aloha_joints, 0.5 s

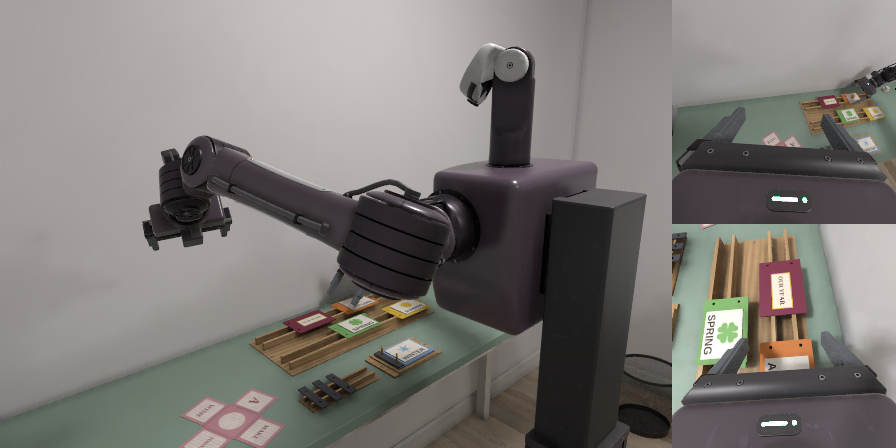R joints 75 17 -88 32 -64 35 -162, 642 -82 65, 0 67 -74, 100 0 0, 105. L joints 71 132 -55 120 -38 37 -82, 400 471 420, 78 -29 -56, -30 -95 8, 110. Torso joints 793. Base. Camera -410 780 648, 76 -61 -25, -63 -77 -3
[1.234, 2.306, -0.966, 2.097, -0.667, 0.639, -1.439, 1.00, 1.309, 0.289, -1.538, 0.562, -1.122, 0.607, -2.825, 0.96, 0.793, 0.000, 0.000, 0.000]

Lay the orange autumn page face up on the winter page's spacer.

[1.233, 2.305, -0.962, 2.096, -0.668, 0.640, -1.438, 1.00, 1.298, 0.261, -1.627, 0.528, -1.043, 0.673, -2.789, 0.96, 0.792, 0.000, 0.000, 0.000]
